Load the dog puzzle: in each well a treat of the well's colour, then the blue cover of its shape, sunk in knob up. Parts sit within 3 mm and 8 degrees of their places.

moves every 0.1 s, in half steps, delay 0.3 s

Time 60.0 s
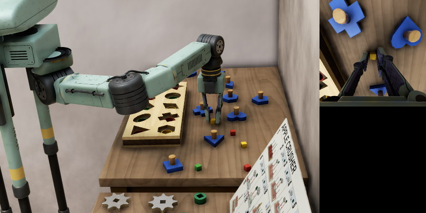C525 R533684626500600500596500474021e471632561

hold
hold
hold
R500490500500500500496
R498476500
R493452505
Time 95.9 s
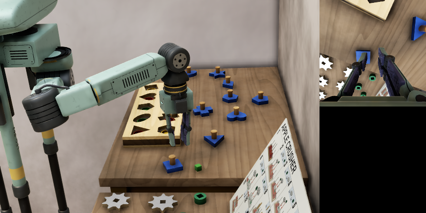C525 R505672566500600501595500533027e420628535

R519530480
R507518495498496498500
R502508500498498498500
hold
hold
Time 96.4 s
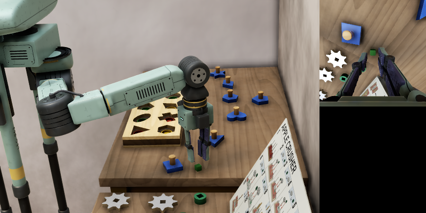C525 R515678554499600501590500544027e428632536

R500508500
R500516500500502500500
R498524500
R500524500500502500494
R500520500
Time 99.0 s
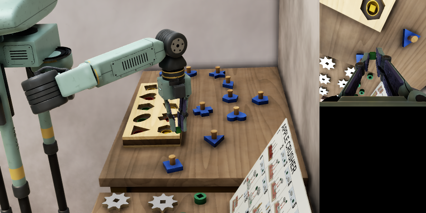C525 R501665578501600499595500530015e421616538

R442502602504526501500e518478512
R442504604504524501500e530488511
R442510602502522500500e551506509
R447520593502516500500e559512511
R453530580502512500500e568528509
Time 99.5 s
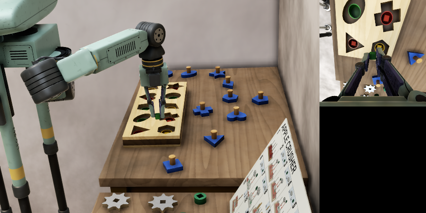C525 R486665604501600499600500505015e422610541

R469536555502508500500e554528506
R485534529502506500500
R496520509
hold
hold
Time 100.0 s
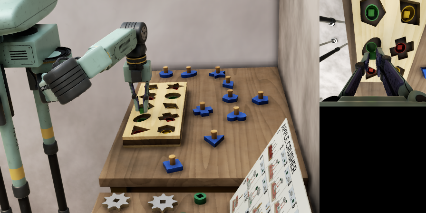C525 R474670625501600499600499492015e436613543

hold
R502506500
R500514500
R500520500
R500518500
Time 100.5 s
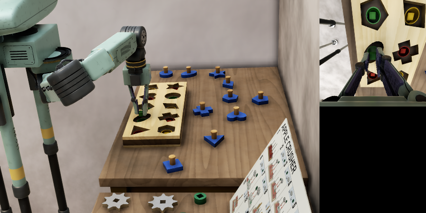C525 R473673626500600500600500490015e437614543

R500512500
R500508500500500500510
R500502500500500500507
R500500500
hold
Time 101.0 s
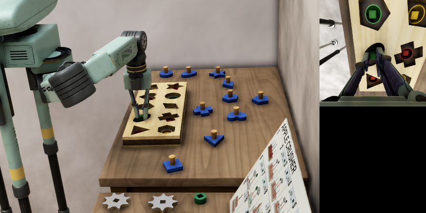C525 R473677626500600500600500490015e438616543

hold
hold
R500500500500484500540
R500500500500466500540
R500500500500446500540
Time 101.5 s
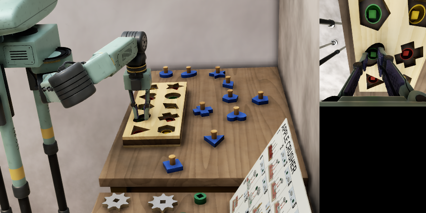C525 R473677626500600500600500490023e438616543

R500500500500430500537
R500500500500424500500
R500500500500422500500
R500500500500420500500
R502500502500424500500
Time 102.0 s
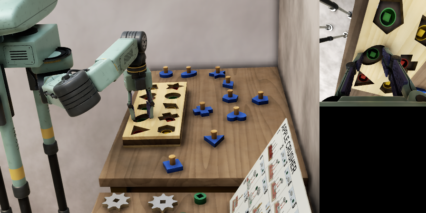C525 R473677626500600500595500531050e440621542

R504498509505442495500
R508494518515458489500
R511492523520470486500
R511494523521474488500
R513494523521474488500
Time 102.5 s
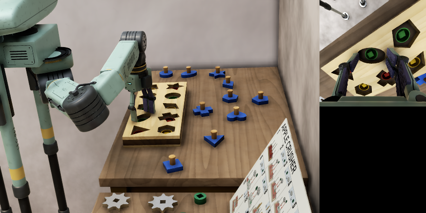C525 R474676628502600504560496580066e444632542

R512496521521474488500
R507510514514482491500
R503524507
R500524500500500500500
R500514500
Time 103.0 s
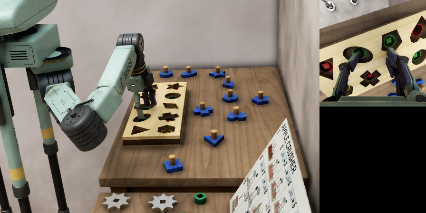C525 R477675633510597523538475589066e442645539

R498506502500496500500
R495504505500490500500
R494504507500488500500
R494504507500488500500
hold
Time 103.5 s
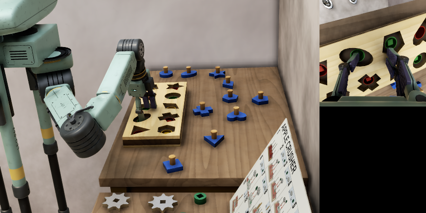C525 R477679634510597524535474590066e441649539

R497502503
R498500502
R498496502
R500484500
R500474498500500502461
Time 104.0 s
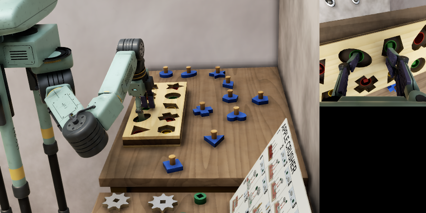C525 R476679635508597524529475592066e442650540

R495478485487500505500
R490490469474500508500
R490496461467500511500e510412510
R490496463467500511500e502398511
R493496476478500507500e500428510
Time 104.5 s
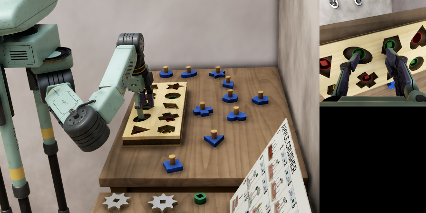C525 R475675633506598519529480594059e443646540

hold
hold
hold
R512500494500502500500
R528500486500506500500
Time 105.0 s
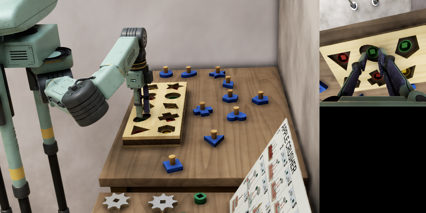C525 R473674626500600500530500595027e444629542

R555500473500514500500e495500497
R578500462500520500500e484470498
R594500453500528500500e487460503
R602500449498534498500
R605500450500538498500
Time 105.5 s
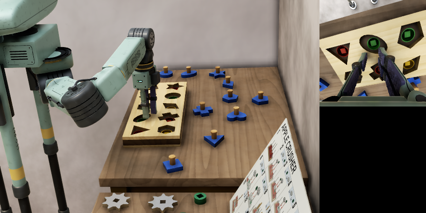C525 R481674623499600500536500593027e444629542

R608500448500540498500
R606500448498540498500
R606500448498540498500
R603500451498540498500
R608500448500542498500
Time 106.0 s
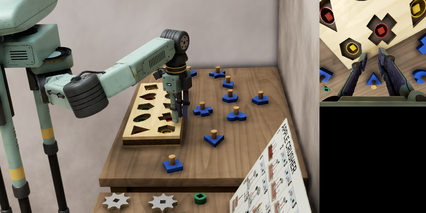C525 R507674610499600501563500578027e445624544

R605500450500540498500
R606500448498540498500
R607502450498540498500
R607504450498540498500
R605506452498538498500
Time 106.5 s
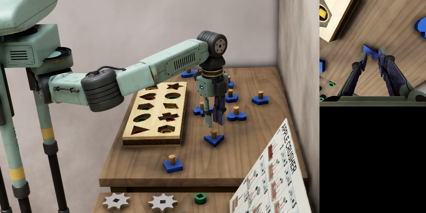C525 R533674597499600501586500552027e455623550

R603508451498536498500
R598512454498530498500
R589516458498524498500
R564518471498516498500
R538518484498510498500
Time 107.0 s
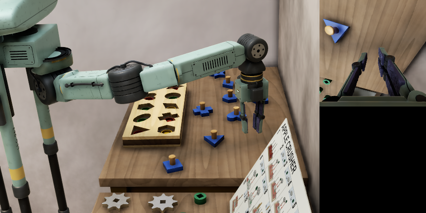C525 R560675584499600500598501521027e471625563

R518512494
hold
hold
hold
R500508500500498500500
